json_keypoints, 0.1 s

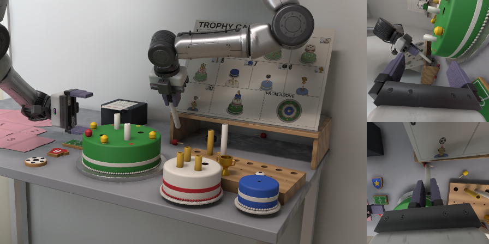R 87 -138 159, 41 -29 -87, -58 -81 0, 14. L 148 96 110, -64 -77 0, 0 0 -100, 94. Base. Camera -1219 235 465, 92 -29 -26, -29 -96 4
{"right": {"points": [38.1, -103.7, 262.9, 96.7, -124.0, 158.7, 76.7, -152.0, 158.6]}, "left": {"points": [225.4, 188.4, 110.0, 148.5, 96.3, 53.0, 148.5, 96.3, 167.0]}, "base": [0.0, 0.0, 0.000]}

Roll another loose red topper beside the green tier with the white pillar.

{"right": {"points": [70.3, -112.8, 233.2, 120.1, -134.2, 125.1, 101.4, -157.1, 125.1]}, "left": {"points": [225.1, 188.5, 110.0, 148.2, 96.4, 53.0, 148.2, 96.4, 167.0]}, "base": [-0.1, -0.1, 0.000]}
